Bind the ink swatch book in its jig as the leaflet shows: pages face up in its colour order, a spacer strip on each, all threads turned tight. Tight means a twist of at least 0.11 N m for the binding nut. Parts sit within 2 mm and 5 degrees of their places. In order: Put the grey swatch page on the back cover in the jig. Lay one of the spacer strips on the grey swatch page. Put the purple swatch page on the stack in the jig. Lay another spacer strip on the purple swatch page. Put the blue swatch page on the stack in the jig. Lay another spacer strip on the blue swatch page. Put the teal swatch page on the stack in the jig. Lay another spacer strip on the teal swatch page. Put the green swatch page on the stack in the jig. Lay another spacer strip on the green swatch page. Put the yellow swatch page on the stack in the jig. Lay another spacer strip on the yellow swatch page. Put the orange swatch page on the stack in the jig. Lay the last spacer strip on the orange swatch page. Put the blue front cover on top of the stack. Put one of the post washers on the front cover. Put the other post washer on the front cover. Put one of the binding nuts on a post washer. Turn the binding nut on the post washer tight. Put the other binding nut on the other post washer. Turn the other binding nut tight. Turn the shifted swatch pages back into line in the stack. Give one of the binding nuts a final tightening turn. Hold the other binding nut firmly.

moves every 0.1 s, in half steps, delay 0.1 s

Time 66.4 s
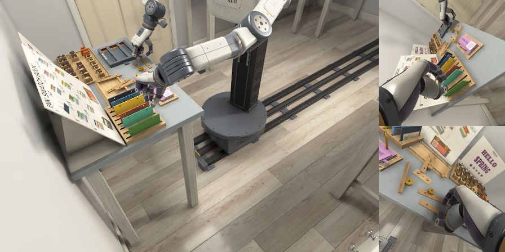C546 R433655523500600500417500444009t517529606i518563607m506543573r490540566l479539559e418575606 L458628410468595492553511416013t515467624i523439625m507439625r490460566l479461560e541592446

R500510500t500501501i500501501m500500501r500500501l500500501
R500526500
R500536500
R502534499
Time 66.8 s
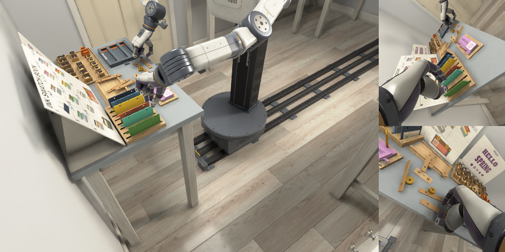C546 R433658523500600500417500444008t517530607i518564608m506543574r490540566l478539560e418577605 L458628410468595492553511416013t515467624i523439625m507439625r490460566l479461560e541592446

R502526499
R500520500
R500512500
R500506500
